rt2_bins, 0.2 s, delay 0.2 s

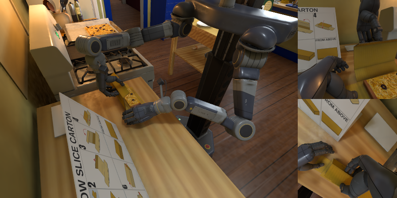R 557 -72 1026, -75 3 -66, 66 -3 -75, 36, tips 16 22 124, 21 72 124, 4 74 125, -12 70 121, -27 72 109. L 540 16 926, 19 -61 -77, -97 0 -24, 70, tips 16 -5 125, 21 -89 126, 4 -90 125, -12 -90 122, -27 -90 109. Base. Camera 756 466 1499, -41 -59 -69, -83 55 2

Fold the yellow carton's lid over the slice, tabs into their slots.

0 129 128 126 128 128 128 202 128 130 128 128 126 128 128 126 128 128 128 128 128 126 128 128 128 128 128 128 128 70 128 128 128 128 128 128 128 128 128 128 128 128 128 128 128 128 128 128
